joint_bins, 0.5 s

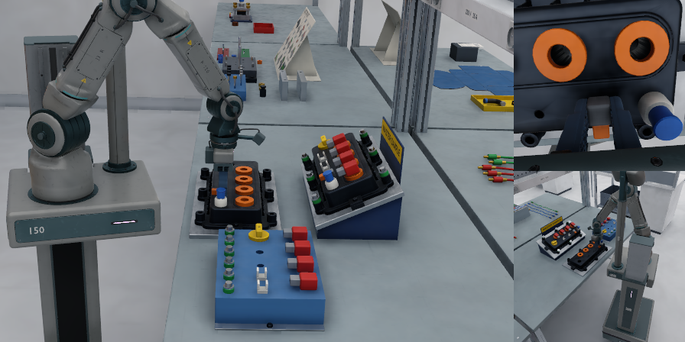R joints -51 27 36 127 -28 34 33, 114 383 77, 0 0 -100, 97 -25 0, 21. Torso joints 556. Base. Camera 1747 -27 780, -89 27 -36, 28 96 3

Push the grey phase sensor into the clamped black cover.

134 119 135 128 137 135 121 76 128 128 128 128
